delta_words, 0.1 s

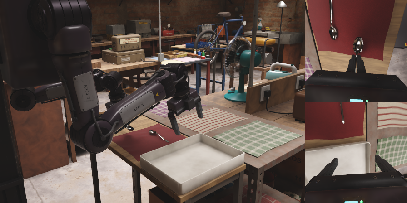R 121 405 989, 25 95 18, 77 -31 56, 110. L -133 473 1170, 19 97 13, -82 23 -52, 4. Base. Camera 526, -1 30 95, 100 3 0

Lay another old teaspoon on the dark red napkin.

R right 0 L right 28 up 1 near 14 tipright 1 close 4 B500500500
